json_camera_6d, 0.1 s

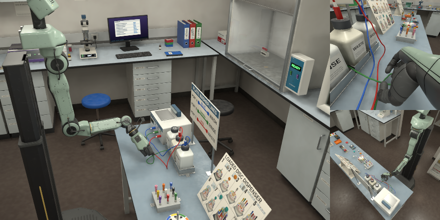R -83 274 1984, 50 67 55, 33 44 -84, 15, tips 22 32 129, 23 80 131, 8 53 89, -14 48 80. Base. Camera 1208, 1 -89 -46
{"arm": {"position": [-0.083, 0.274, 1.984], "rotation": [0.805, -0.593, 0.001, 0.325, 0.440, -0.837], "gripper": 0.015, "thumb": [0.022, 0.032, 0.129], "index": [0.023, 0.080, 0.131], "middle": [0.008, 0.053, 0.089], "ring": [-0.014, 0.048, 0.080]}, "base": [0.000, 0.000, 0.000]}

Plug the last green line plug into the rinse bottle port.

{"arm": {"position": [-0.089, 0.287, 1.985], "rotation": [0.808, -0.587, 0.052, 0.368, 0.433, -0.823], "gripper": 0.009, "thumb": [0.022, 0.037, 0.129], "index": [0.023, 0.075, 0.131], "middle": [0.008, 0.053, 0.089], "ring": [-0.014, 0.048, 0.079]}, "base": [0.000, 0.000, 0.000]}
